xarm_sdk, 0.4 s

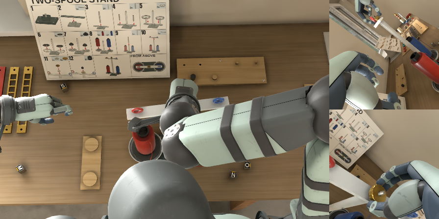R 371 1 1162, 0 0 -100, 99 -16 0, 27, tips 12 19 104, 20 59 105, 5 58 105, -8 36 47. L 382 281 1072, 9 -41 -91, -19 89 -42, 23, tips 14 -14 91, 14 -64 91, 5 -36 62, -8 -34 55. Base. Camera 77 30 1935, 35 0 -94, -3 -100 -1
right.set_servo_cartesian([371.5, 0.9, 1161.9, 179.8, -0.1, 80.9])
right.set_gripper_position(283)
right.move_thumb(12.4, 19.1, 104.3)
right.move_index(19.6, 59.0, 104.9)
right.move_middle(5.3, 58.2, 105.5)
right.move_ring(-8.2, 35.9, 47.2)
left.set_servo_cartesian([382.0, 280.8, 1071.6, -154.9, 0.1, -168.2])
left.set_gripper_position(244)
left.move_thumb(13.6, -14.3, 90.5)
left.move_index(13.6, -63.9, 91.4)
left.move_middle(5.2, -36.2, 62.1)
left.move_ring(-8.2, -33.9, 55.2)
base.move(0.0, 0.0, 0.0)

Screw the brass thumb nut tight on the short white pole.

right.set_servo_cartesian([371.3, -0.7, 1162.0, 180.2, -0.4, 125.2])
right.set_gripper_position(351)
right.move_thumb(12.4, 16.1, 104.4)
right.move_index(19.6, 62.2, 105.0)
right.move_middle(5.3, 62.2, 105.5)
right.move_ring(-8.2, 34.9, 49.2)
left.set_servo_cartesian([382.4, 279.7, 1071.9, -154.9, 0.1, -168.1])
left.set_gripper_position(248)
left.move_thumb(13.5, -14.4, 90.5)
left.move_index(13.2, -64.0, 91.8)
left.move_middle(5.2, -36.2, 62.2)
left.move_ring(-8.2, -33.9, 55.3)
base.move(0.0, 0.1, 0.0)
